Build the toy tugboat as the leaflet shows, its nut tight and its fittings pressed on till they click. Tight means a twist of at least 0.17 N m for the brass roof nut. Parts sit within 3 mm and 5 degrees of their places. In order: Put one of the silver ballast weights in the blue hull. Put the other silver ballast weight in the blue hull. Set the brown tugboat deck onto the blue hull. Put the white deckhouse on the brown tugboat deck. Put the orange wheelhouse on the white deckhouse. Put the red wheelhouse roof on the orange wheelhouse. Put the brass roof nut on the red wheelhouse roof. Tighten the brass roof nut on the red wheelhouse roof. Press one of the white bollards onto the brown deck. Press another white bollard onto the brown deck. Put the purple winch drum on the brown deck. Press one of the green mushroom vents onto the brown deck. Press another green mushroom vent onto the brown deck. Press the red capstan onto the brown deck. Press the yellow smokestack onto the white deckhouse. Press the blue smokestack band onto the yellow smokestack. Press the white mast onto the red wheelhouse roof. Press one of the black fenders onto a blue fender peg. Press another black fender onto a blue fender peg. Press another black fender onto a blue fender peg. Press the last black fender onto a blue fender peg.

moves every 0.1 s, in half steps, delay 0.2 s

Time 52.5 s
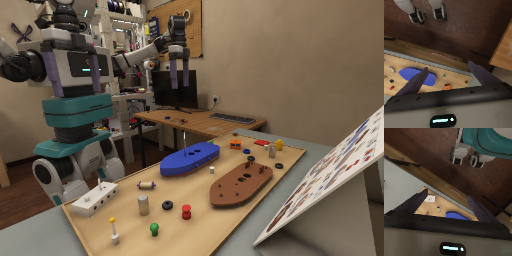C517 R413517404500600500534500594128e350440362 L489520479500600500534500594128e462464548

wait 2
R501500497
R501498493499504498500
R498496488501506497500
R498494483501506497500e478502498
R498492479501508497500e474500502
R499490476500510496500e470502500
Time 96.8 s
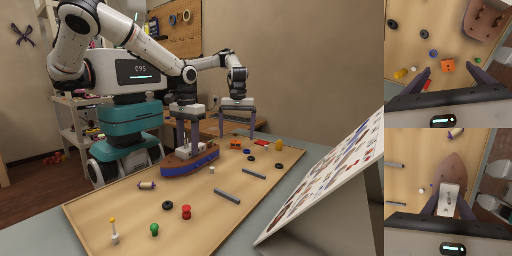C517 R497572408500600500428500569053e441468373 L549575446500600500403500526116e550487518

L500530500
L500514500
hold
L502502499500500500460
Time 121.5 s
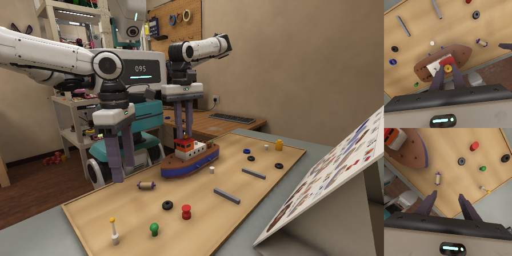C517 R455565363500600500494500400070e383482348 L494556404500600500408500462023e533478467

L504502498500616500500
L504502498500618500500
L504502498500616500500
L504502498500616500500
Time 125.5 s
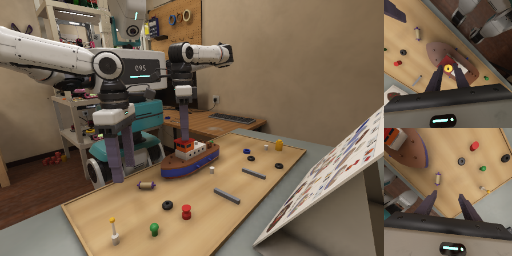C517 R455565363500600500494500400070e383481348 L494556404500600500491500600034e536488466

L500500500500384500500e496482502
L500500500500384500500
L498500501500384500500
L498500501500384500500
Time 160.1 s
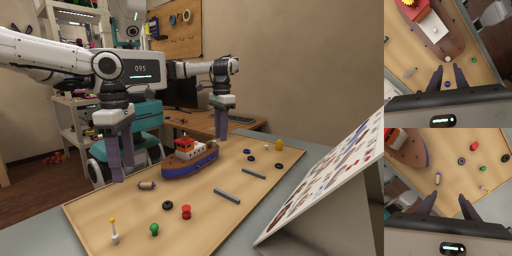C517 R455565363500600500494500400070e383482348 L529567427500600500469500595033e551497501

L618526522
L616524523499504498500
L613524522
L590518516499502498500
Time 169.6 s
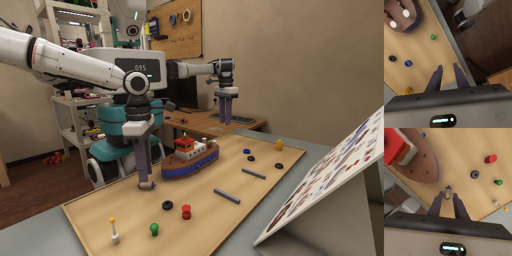C517 R465576374500600500494500400032e400484347 L541565473500600500457500590035e542500548

R500528500
R500514500
hold
hold
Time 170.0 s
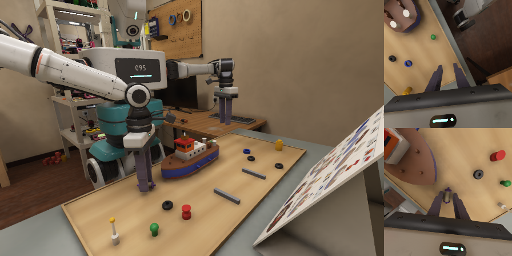C517 R465584373500600500493500400032e402486347 L541565473500600500457500590035e542500548

hold
R500500500500500500468
hold
hold
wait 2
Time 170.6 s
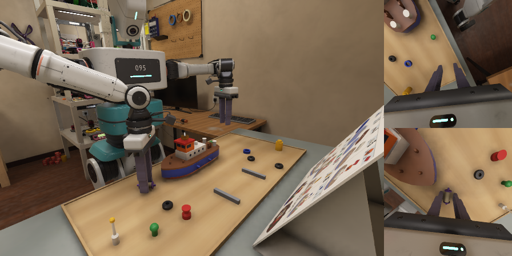C517 R465584373500600500493500400030e402487347 L541565473500600500457500590035e542500548

hold
R500490500
R500470500
R501440502
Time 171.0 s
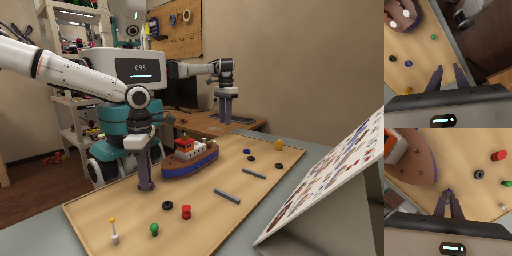C517 R465584373500600500493500400014e402487347 L541565473500600500457500590035e542500548

R501410502
R509392509500504500500e489450513
R520390521501510502500e507444519
R536404540501518502500
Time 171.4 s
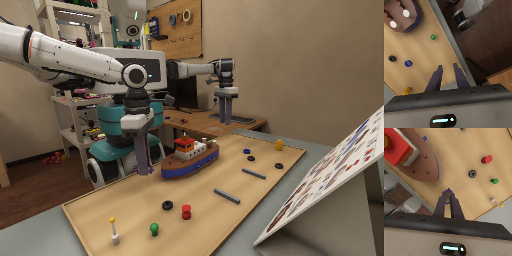C517 R466568374501600500493500400014e398482348 L541565473500600500457500590035e542500548

R556428561500524500500
R571456576500526500500
R577480584500530500500
R579496587500532500500e599476552
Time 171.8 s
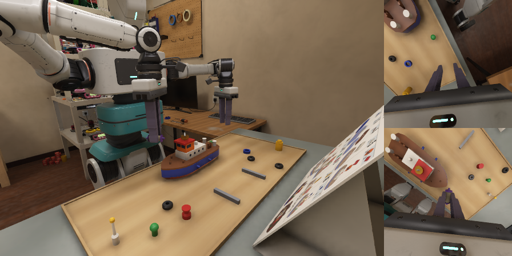C517 R476549384500600500478500402014e405470353 L541565473500600500457500590035e542500548

R580500589501532497500e597482560
R582500588501530497500e590490564 L500500500
R581502586501530497500
R576520582501528497500
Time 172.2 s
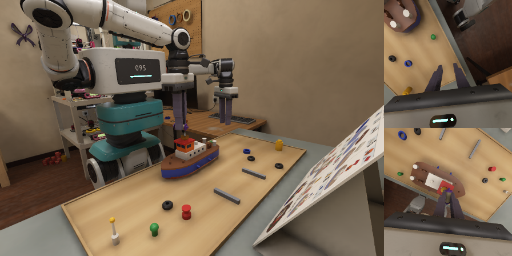C517 R493548404499600500455499411014e428465365 L541565473500600500457500590035e542500548

R568546575502526499500
R554568556501520497500
R532580531499512498500
R514570513501506497500
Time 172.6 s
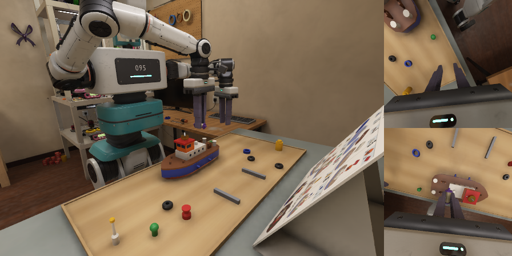C517 R510554421499600500437499422014e447468380 L541565473500600500457500590035e542500548

R504542503
R499516498
hold
R499502498
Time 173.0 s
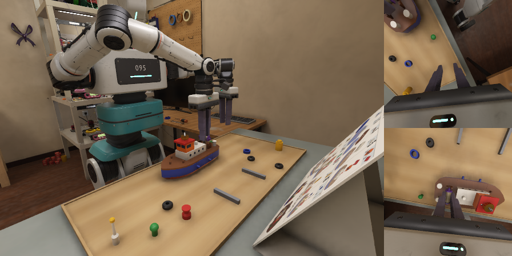C517 R513567424500600500434500425014e454475384 L541565473500600500457500590035e542500548

hold
R500500500
R500502500
R500508500
R500514500
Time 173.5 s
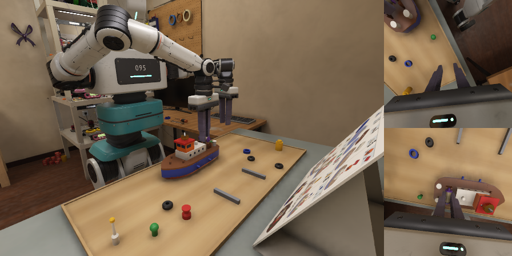C517 R512567424500600500434500425014e453475384 L541565473500600500457500590035e542500548

R500516500500502500500
R500516500
R498516501
R498512501
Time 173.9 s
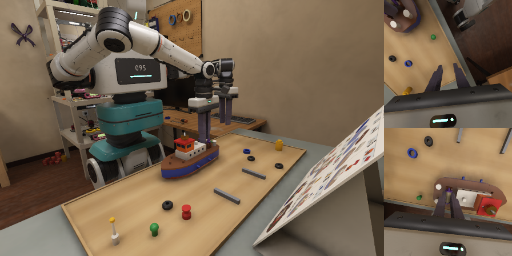C517 R512570424500600500434500425014e454476384 L541565473500600500457500590035e542500548

R500506500
hold
hold
R500500500500500500510
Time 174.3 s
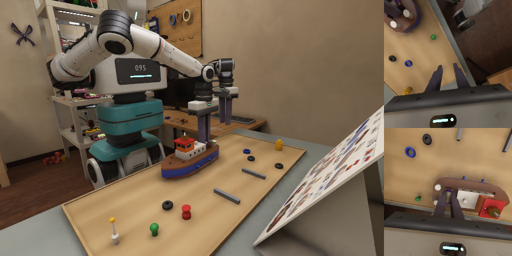C517 R512572424500600500434500425014e455478384 L541565473500600500457500590035e542500548

R500500500500500500508
hold
hold
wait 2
R500490500
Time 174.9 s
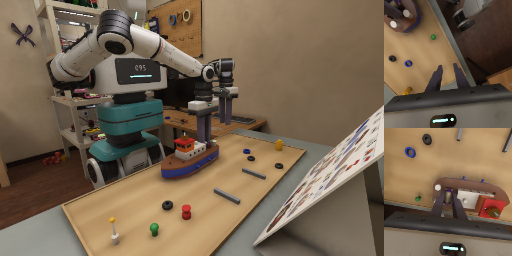C517 R512572424500600500434500425024e455478384 L541565473500600500457500590035e542500548

R500470500
R499438494498502501500 L495502494
R495406487498506501500 L485508485
R487404462500512500500 L470516468e516494465
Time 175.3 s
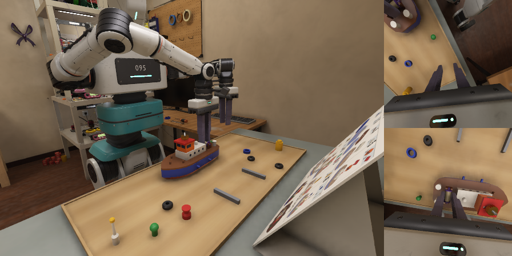C517 R512569424500600500434500425022e454476384 L541565473500600500457500590035e542500548

R474428428500520500500e446458461 L453526448
R465466403501526502500e441474447 L442530436
R462506391501530502500e442494440 L438532433
R460530388501532502500 L448528444
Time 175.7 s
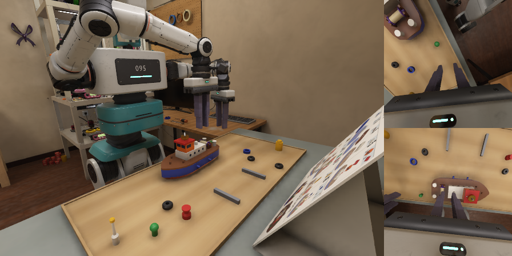C517 R509550415501600499427500432022e445466379 L535568466501600500457500590035e546499540

R462538387500534500500 L466520461
R462538389500536500500 L480510479
R461538390498538501500
R461538390498538501500 L499500498
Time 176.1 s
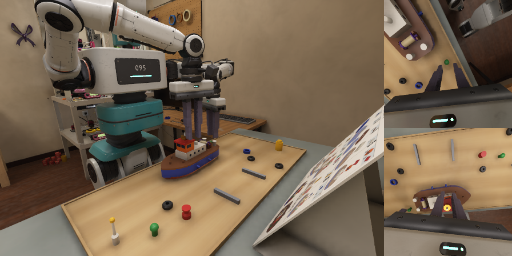C517 R500554390500600500412500452022e432467366 L524574454501600501457500590035e550500523

R461538390498536501500
R462536389498534501500
R462536389500532500500
R462538389500530500500e460542471
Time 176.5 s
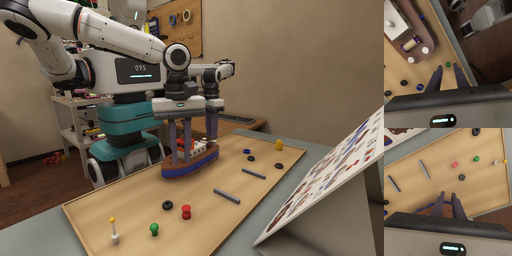C517 R491563366500600500402500479022e420472357 L523575453500600500457500590035e551500522

R462538391498526501500
R468532408498520501500
R478520435497512499500
R487512462497506499500
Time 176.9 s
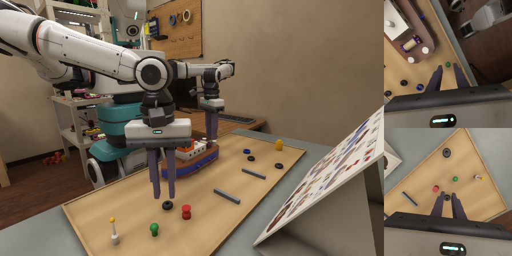C517 R482571341500600501400500502022e412481351 L523575453500600500457500590035e551500522

hold
hold
hold
hold
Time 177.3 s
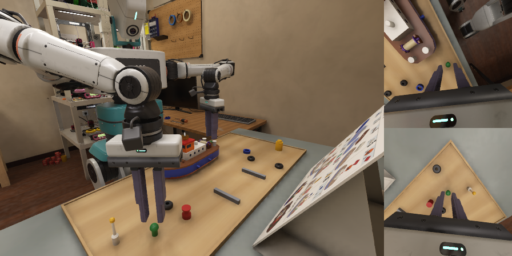C517 R479575331500600500400500508022e410484349 L523575453500600500457500590035e551500522

R500500500
R500500500500500500513 L500502500
L500512500
L499524498
L500536500
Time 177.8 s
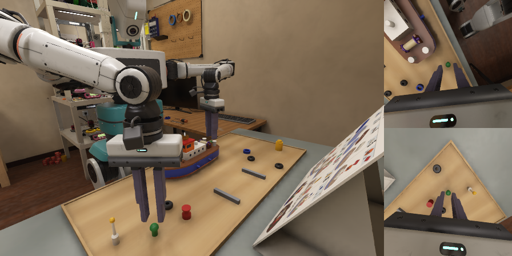C517 R479575331500600500400500508022e410483349 L523575453500600500457500590035e551500522

L500540500
L500528500
L500514500
hold
